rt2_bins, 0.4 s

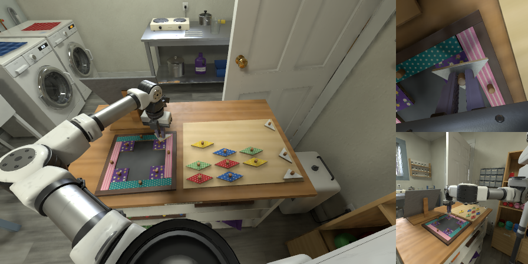R 759 -1 890, 0 -1 -100, -42 -91 1, 11. Base. Camera 246 -22 1438, 65 -19 -74, -28 -96 0

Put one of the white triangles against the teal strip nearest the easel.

0 141 182 126 128 128 164 254 128 128 128
